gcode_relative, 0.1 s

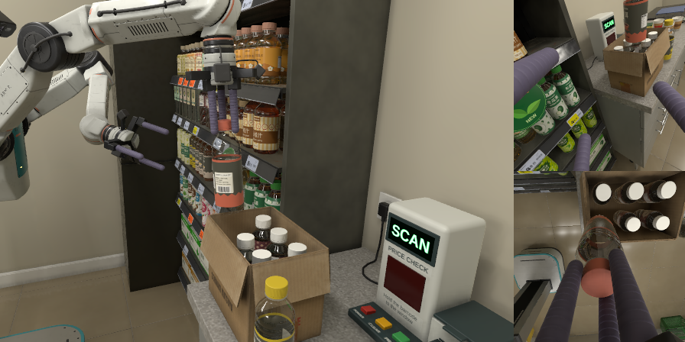R 617 -647 401, 7 -5 -100, 70 -71 8, 35. L 518 -330 285, 63 -75 -18, -77 -64 0, 116. Camera 348 -1396 523, 41 87 -27, 91 -42 3

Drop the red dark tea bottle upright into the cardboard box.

T1 G91 G1 X0.0 Y-5.0 Z0.7 A0.0 B0.0 C0.0 S0.0
T2 G91 G1 X0.0 Y-0.1 Z0.0
